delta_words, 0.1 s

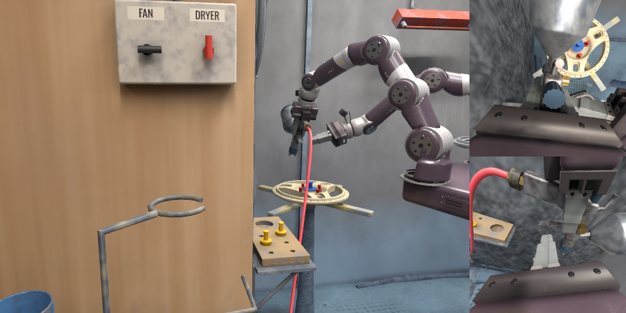R 313 208 1423, -96 29 -5, -20 -55 81, 0. L 258 177 1450, -13 90 41, 99 12 5, 27. Base. Camera 473, 0 19 98, 100 0 0

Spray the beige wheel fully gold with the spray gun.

R left 5 down 1 near 1 open 1 L left 1 up 5 tipaway 0 close 27 B500500500
